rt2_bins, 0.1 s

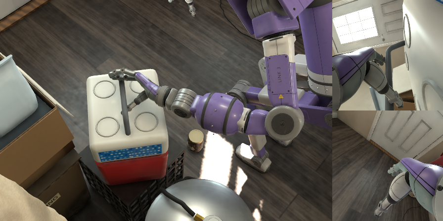R 507 66 644, 0 0 -100, 100 0 0, 96, tips 15 -12 123, 21 106 124, 4 106 125, -13 107 122. L 351 545 715, 56 77 -31, -83 50 -26, 96, tips 19 16 122, 21 -106 124, 4 -106 125, -13 -107 122. Camera -227 946 1755, 35 -38 -86, -73 -68 0

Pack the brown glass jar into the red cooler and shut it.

0 128 128 128 128 128 128 0 128 128 128 128 128 128 128 128 128 128 128 128 136 121 134 137 140 127 11 127 127 128 128 128 128 128 128 128 128 128 128
